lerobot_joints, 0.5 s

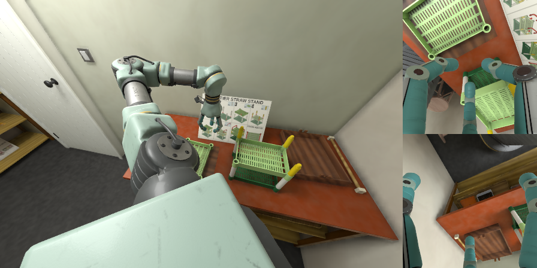R joints 92 36 -78 116 -127 126 127, 430 -139 321, 0 0 -100, 0 100 0, 142, tips 0 -82 147, 71 41 147, -71 41 147. L joints 61 101 -65 123 -120 101 44, 280 505 254, 0 1 -100, 60 80 1, 40, tips 0 28 146, 24 -14 146, -24 -14 146. Torso joints 441. Base. Head 67 46. Camera 56 77 699, 27 65 -72, 92 -38 0
{"right_j1.pos": 92.0, "right_j2.pos": 35.6, "right_j3.pos": -78.3, "right_j4.pos": 115.7, "right_j5.pos": -127.2, "right_j6.pos": 125.7, "right_j7.pos": 126.7, "right_grip.pos": 100, "right_thumb_x.pos": 0.0, "right_thumb_y.pos": -81.8, "right_thumb_z.pos": 146.7, "right_index_x.pos": 70.7, "right_index_y.pos": 40.8, "right_index_z.pos": 146.7, "right_middle_x.pos": -70.7, "right_middle_y.pos": 40.8, "right_middle_z.pos": 146.7, "left_j1.pos": 61.2, "left_j2.pos": 101.0, "left_j3.pos": -65.1, "left_j4.pos": 122.7, "left_j5.pos": -119.6, "left_j6.pos": 101.4, "left_j7.pos": 44.3, "left_grip.pos": 28, "left_thumb_x.pos": 0.0, "left_thumb_y.pos": 28.0, "left_thumb_z.pos": 146.4, "left_index_x.pos": 23.7, "left_index_y.pos": -13.8, "left_index_z.pos": 146.3, "left_middle_x.pos": -24.2, "left_middle_y.pos": -13.9, "left_middle_z.pos": 146.2, "t1.pos": 441.3, "forward.pos": 0.0, "left.pos": 0.0, "turn_left.pos": 0.0, "pan.pos": 67.5, "tilt.pos": 45.5}

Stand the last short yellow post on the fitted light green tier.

{"right_j1.pos": 92.1, "right_j2.pos": 35.5, "right_j3.pos": -78.3, "right_j4.pos": 115.5, "right_j5.pos": -127.1, "right_j6.pos": 125.7, "right_j7.pos": 126.5, "right_grip.pos": 100, "right_thumb_x.pos": 0.0, "right_thumb_y.pos": -81.8, "right_thumb_z.pos": 146.7, "right_index_x.pos": 70.7, "right_index_y.pos": 40.8, "right_index_z.pos": 146.8, "right_middle_x.pos": -70.7, "right_middle_y.pos": 40.8, "right_middle_z.pos": 146.8, "left_j1.pos": 63.2, "left_j2.pos": 123.7, "left_j3.pos": -85.9, "left_j4.pos": 128.4, "left_j5.pos": -112.3, "left_j6.pos": 78.4, "left_j7.pos": 36.1, "left_grip.pos": 28, "left_thumb_x.pos": 0.0, "left_thumb_y.pos": 28.1, "left_thumb_z.pos": 146.4, "left_index_x.pos": 24.5, "left_index_y.pos": -13.7, "left_index_z.pos": 145.7, "left_middle_x.pos": -24.2, "left_middle_y.pos": -13.9, "left_middle_z.pos": 145.6, "t1.pos": 440.3, "forward.pos": 0.0, "left.pos": -0.1, "turn_left.pos": 0.0, "pan.pos": 67.3, "tilt.pos": 45.5}
